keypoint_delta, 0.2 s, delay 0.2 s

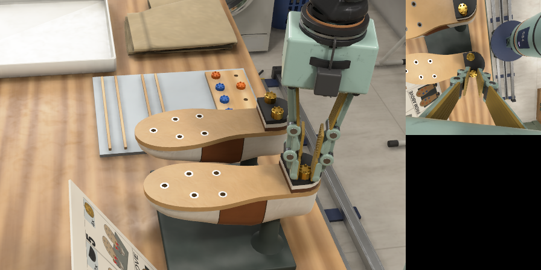R 193 661 780, 0 100 1, 99 0 -11, 20. Base. Camera 1737, 3 62 79, 100 -5 0

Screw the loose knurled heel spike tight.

R500501500517500515481500482 B500500500
